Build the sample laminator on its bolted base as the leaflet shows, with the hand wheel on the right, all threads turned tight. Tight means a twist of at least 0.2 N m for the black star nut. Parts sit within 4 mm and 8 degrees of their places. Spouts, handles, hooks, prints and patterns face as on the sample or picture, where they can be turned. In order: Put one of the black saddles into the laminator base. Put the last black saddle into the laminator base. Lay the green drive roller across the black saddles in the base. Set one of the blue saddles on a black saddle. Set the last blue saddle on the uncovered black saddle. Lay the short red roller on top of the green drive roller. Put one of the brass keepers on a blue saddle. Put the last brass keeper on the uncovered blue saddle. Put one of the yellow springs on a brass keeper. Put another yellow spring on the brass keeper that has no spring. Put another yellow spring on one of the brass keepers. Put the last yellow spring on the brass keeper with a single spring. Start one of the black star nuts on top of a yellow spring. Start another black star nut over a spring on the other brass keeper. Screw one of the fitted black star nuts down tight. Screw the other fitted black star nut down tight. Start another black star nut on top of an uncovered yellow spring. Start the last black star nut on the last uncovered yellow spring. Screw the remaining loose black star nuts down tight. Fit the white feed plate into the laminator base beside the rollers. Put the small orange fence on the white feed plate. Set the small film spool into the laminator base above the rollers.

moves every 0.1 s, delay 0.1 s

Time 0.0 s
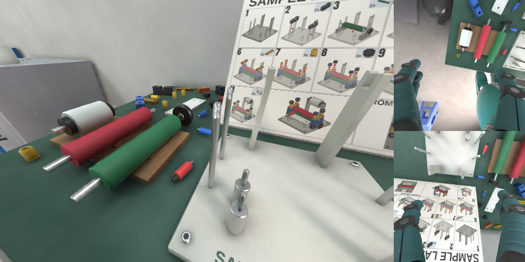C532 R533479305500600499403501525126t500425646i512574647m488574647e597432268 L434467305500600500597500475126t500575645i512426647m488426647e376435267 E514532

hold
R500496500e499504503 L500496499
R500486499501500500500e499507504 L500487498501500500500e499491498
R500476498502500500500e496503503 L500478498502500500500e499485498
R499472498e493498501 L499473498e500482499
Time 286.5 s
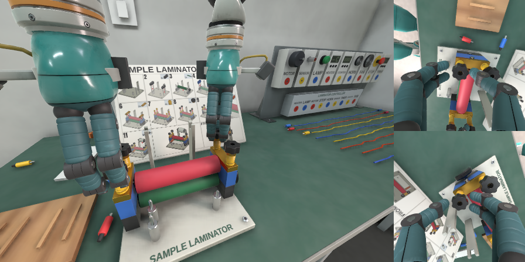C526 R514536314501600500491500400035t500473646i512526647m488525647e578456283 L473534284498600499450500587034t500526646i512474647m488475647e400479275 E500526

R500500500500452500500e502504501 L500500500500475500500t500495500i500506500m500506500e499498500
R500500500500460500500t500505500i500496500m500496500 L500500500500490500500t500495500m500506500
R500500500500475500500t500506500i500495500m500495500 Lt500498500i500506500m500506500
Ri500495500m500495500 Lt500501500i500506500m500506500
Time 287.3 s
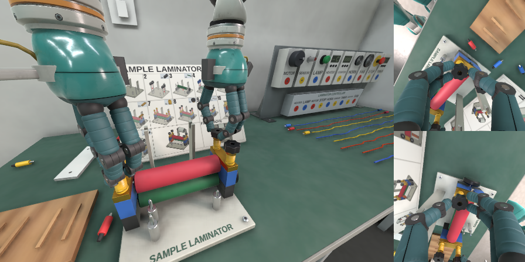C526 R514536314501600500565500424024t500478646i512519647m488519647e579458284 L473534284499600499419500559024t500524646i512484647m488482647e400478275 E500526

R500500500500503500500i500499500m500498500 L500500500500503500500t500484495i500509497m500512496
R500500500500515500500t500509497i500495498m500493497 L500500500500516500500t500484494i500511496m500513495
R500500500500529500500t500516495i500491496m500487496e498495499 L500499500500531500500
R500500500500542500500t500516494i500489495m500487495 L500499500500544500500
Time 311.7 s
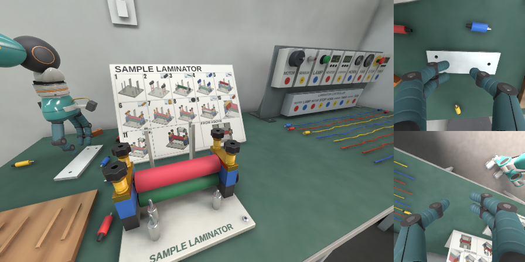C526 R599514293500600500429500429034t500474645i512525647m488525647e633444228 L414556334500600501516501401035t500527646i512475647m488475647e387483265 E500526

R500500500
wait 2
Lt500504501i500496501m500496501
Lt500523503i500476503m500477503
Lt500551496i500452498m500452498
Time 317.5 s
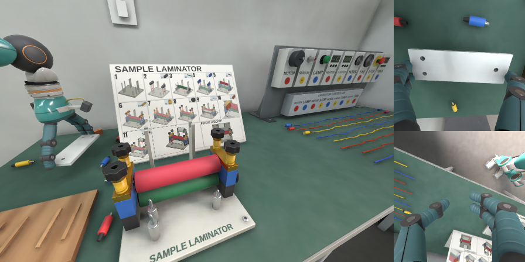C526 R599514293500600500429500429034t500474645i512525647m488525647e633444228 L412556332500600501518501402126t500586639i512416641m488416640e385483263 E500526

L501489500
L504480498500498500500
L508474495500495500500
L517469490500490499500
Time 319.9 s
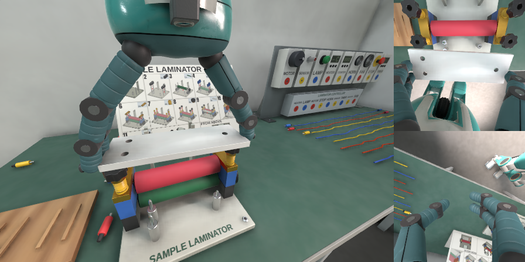C526 R598515293500600500429500429034t500474645i512525647m488525647e633444228 L498525280498600501596501529126t500586639i512416641m488416641e423467285 E500526

L503530498e504514502
L500533499
L500532499
L500529499
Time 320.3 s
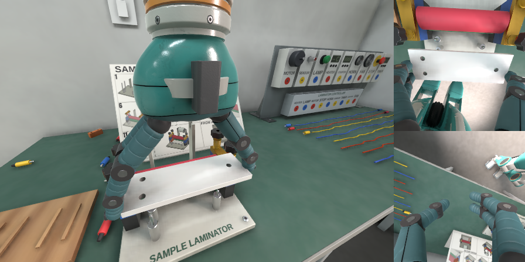C526 R599514293500600500429500429034t500474645i512525647m488525647e633444228 L500538279499600501595501532126t500586639i512416641m488416641e426473286 E500526

L500524500
L500517500
L500510500
L500504500
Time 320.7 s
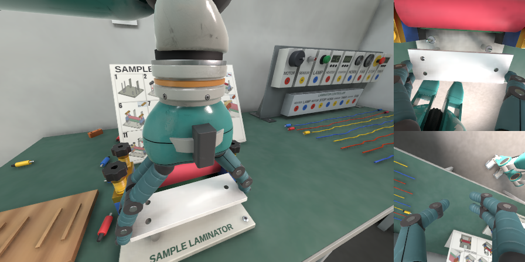C526 R599514293500600500429500429034t500474645i512525647m488525647e633444228 L500547279499600501595501532126t500586639i512416641m488416641e427480285 E500526

L500501500
hold
hold
L499500504
L497501508500499501500
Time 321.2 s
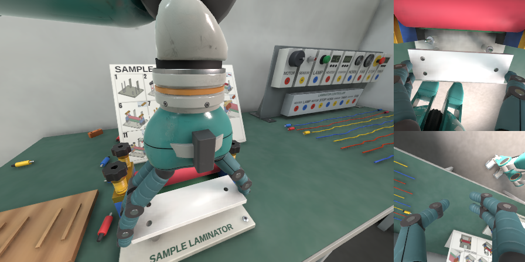C526 R599514293500600500429500429034t500474645i512525647m488525647e633444228 L500548279499600502595501532126t500586639i512416641m488416641e427481285 E500526

L496502512
L495504513
L496507510t500483507m500516506
L498508504500500501500
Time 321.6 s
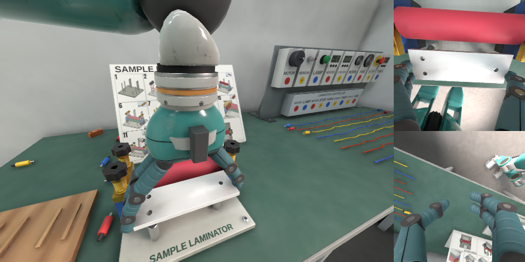C526 R598514293500600500429500429034t500474645i512525647m488525647e633444228 L498549284498600501594501533126t500586639i512416641m488416641e425481285 E500526

L499507501
L500505500
hold
hold
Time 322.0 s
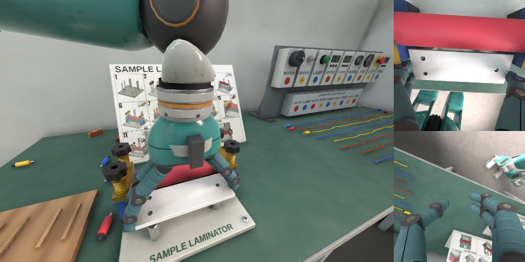C526 R598514293500600500429500429034t500474645i512525647m488525647e633444228 L498552285497600501594502533126t500587639i512417641m488417641e425483285 E500526

hold
L500501500
L500504500
L500507500
L500507500
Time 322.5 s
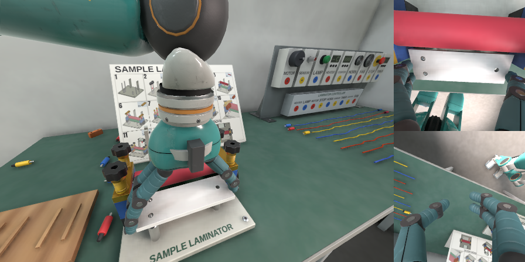C526 R599514293500600500429500429034t500474645i512525647m488525647e633444228 L498554285497600501594502533126t500587639i512417641m488417641e426483285 E500526

L500506500
L500504500t500487506i500510504m500511504
L500503500t500496503i500503502m500504502
Lt500501499i500499499m500499499
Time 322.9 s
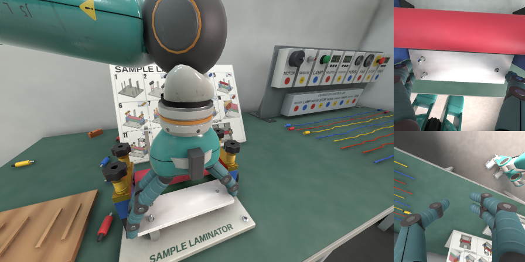C526 R598514293500600500429500429034t500474645i512525647m488525647e633444228 L498556285497600501594502533126t500587638i512417641m488417641e426485285 E500526

Lt500502498i500498498m500498498
Lt500503497i500497497m500496497
L500500500t500504497i500495497m500496497
Lt500504497i500494496m500494496
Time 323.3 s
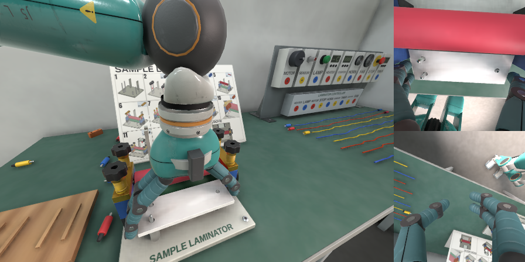C526 R599514293500600500429500429034t500474645i512525647m488525647e633444228 L498556285497600501594502533126t500590636i512414639m488414639e426485285 E500526

L500499500
L500495500t500501499
L500489500i500498499m500498499
L500478500
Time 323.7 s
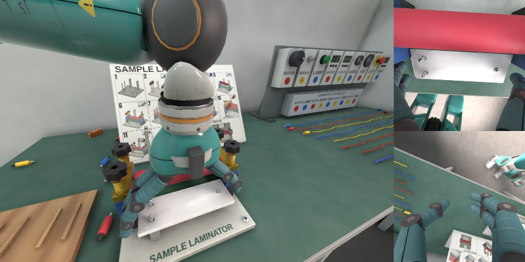C526 R599514293500600500429500429034t500474645i512525647m488525647e633444228 L498555285497600501594502533126t500593634i512409635m488409635e426485285 E500526

L500468500
L500459501
L499455501
L496457501499498500500
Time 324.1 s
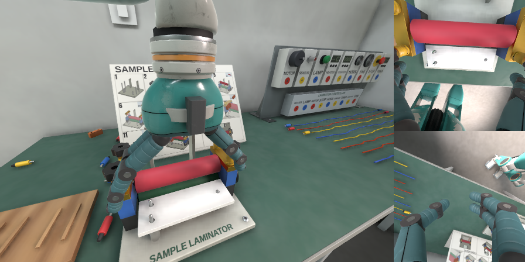C526 R598514293500600500429500429034t500474645i512525647m488525647e633444228 L498540285497600502594502533126t500593634i512409636m488408635e425477285 E500526

L489462502499494500500t500496503i500505503m500505503
L477474502500488500500t500488509i500513509m500512509
L466485503500483500500m500512508e467487488
L455496505499477500500t500488508i500512508m500512508e457492483
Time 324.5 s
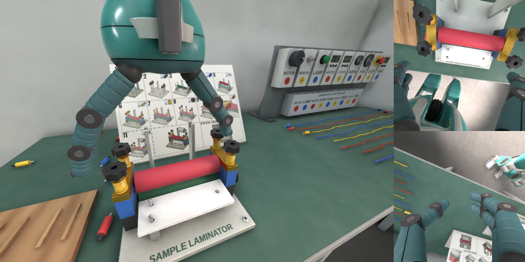C526 R598514293500600500429500429034t500474645i512525647m488525647e633444228 L491526285498600501589501545126t500587639i512415640m488414639e419468284 E500526

L448502505499473500500t500487505i500513505m500513506
L444506505500471500500t500488503i500514503m500512504
L444505506500471500500i500512501m500511502
L444506505500472500500t500497500i500512500m500512500
